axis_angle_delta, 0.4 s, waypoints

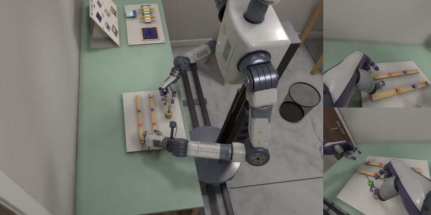R 341 -24 133, -7 76 -64, 100 10 0, 13, tips 16 28 124, 16 67 126, 6 45 65, -10 42 57, -22 42 52. L 457 146 135, 3 -76 -65, -100 -4 0, 20, tips 15 -23 125, 15 -72 126, 6 -43 74, -10 -40 66, -21 -39 60. Base. Camera 541 828 1388, -10 -55 -83, -99 14 3

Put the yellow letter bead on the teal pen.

right position: 1.9 -6.4 3.1; rotation: -0.13 0.06 -0.99 6.4; gripper: 2.0; thumb: 0.0 -0.5 0.0; index: -0.1 0.4 0.0; middle: 0.0 -0.1 0.8; ring: 0.0 -0.2 0.5; little: 0.2 -0.3 0.7
left position: 4.3 -0.4 -5.6; rotation: -0.09 0.03 -1.00 2.4; gripper: 1.9; thumb: 0.0 0.0 0.0; index: 0.0 0.0 0.0; middle: 0.0 0.0 0.0; ring: 0.0 0.0 0.0; little: 0.0 0.0 0.0
base: 0.0 0.0 0.0
